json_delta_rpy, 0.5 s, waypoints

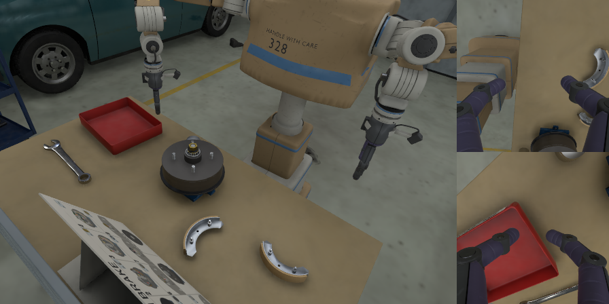R 331 -389 149, 0 1 -100, 68 73 0, 32, tips 0 -25 146, 0 24 147. L 308 306 256, 0 0 -100, 100 9 0, 67, tips 0 42 146, 0 -42 147. Base. Camera 976 291 744, -66 -37 -65, -55 83 8

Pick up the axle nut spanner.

{"right": {"position": {"x": 25.6, "y": -75.3, "z": 32.5}, "rotation": {"roll": -0.7, "pitch": 0.0, "yaw": -46.1}, "grip": 0.26, "thumb": {"thumb_x": 0.0, "thumb_y": -0.4, "thumb_z": 0.1}, "index": {"index_x": 0.0, "index_y": 0.9, "index_z": 0.2}}, "left": {"position": {"x": 0.2, "y": 0.3, "z": 0.1}, "grip": 0.54, "thumb": {"thumb_x": 0.0, "thumb_y": -0.1, "thumb_z": 0.0}, "index": {"index_x": 0.0, "index_y": -0.2, "index_z": 0.3}}, "base": {"forward": 0.0, "left": -0.1, "turn_left": 0.0}}
